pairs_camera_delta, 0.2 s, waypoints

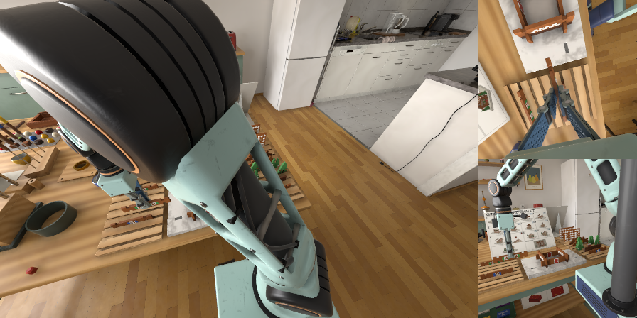R -321 146 541, -1 69 72, 27 70 -66, 7. Base. Camera 1387, 0 -70 -72

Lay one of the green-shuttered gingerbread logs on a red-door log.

position x=+54 y=-8 z=-9 rotation rx=-0.1 ry=+0.4 rz=-0.4 grip=-7 | base forward=+0 left=+0 turn_left=+0.0
